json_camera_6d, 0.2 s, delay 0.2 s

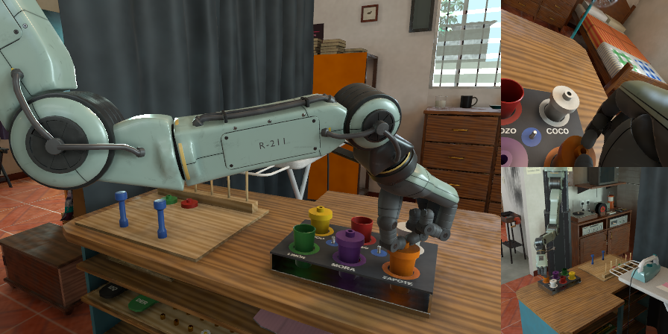R 256 132 561, 5 96 29, 91 -16 38, 3, tips 22 39 128, 25 67 131, 8 54 76, -14 51 68. Base. Camera 349, -1 -97 -23
{"arm": {"position": [0.256, 0.132, 0.561], "rotation": [-0.409, -0.242, 0.880, 0.911, -0.160, 0.380], "gripper": 0.003, "thumb": [0.022, 0.039, 0.128], "index": [0.025, 0.067, 0.131], "middle": [0.008, 0.054, 0.076], "ring": [-0.014, 0.051, 0.068]}, "base": [0.000, 0.000, 0.000]}

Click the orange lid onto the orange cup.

{"arm": {"position": [0.255, 0.131, 0.561], "rotation": [-0.410, -0.240, 0.880, 0.911, -0.160, 0.381], "gripper": 0.000, "thumb": [0.022, 0.041, 0.128], "index": [0.025, 0.065, 0.130], "middle": [0.008, 0.054, 0.077], "ring": [-0.014, 0.051, 0.068]}, "base": [0.000, 0.000, 0.000]}
